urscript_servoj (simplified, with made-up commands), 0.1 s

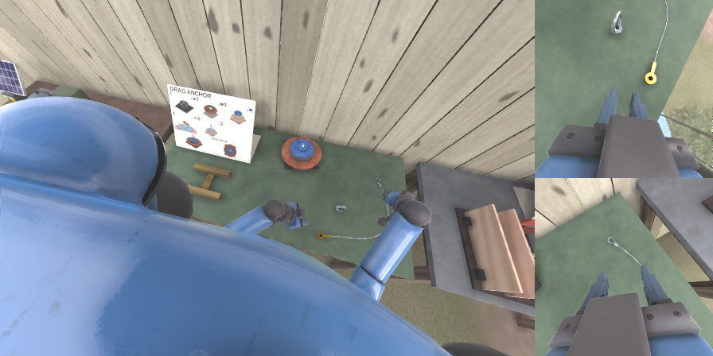R joints 9 1 114 0 -75 0, 565 -296 156, 64 -10 -76, -15 -99 0, 59. L joints -33 -22 121 15 -64 -24, 341 -15 74, 36 -50 -79, -82 -57 0, 26. Torso joints 774. Base. Camera 88 27 831, 41 22 -88, 47 -88 0
right: servoj([0.1627, 0.0169, 1.9914, 0.0061, -1.3042, -0.0064])
right: rq_move(95)
left: servoj([-0.5746, -0.3924, 2.1145, 0.2572, -1.1085, -0.4274])
left: rq_move(185)
set_torso([0.774])
set_base([0.000, 0.000, 0.0000])

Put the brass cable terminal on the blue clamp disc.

right: servoj([0.1584, 0.0157, 1.9944, 0.0025, -1.3052, -0.0031])
left: servoj([-0.5702, -0.3954, 2.1165, 0.2607, -1.1077, -0.4324])
set_base([-0.005, -0.020, -0.0966])
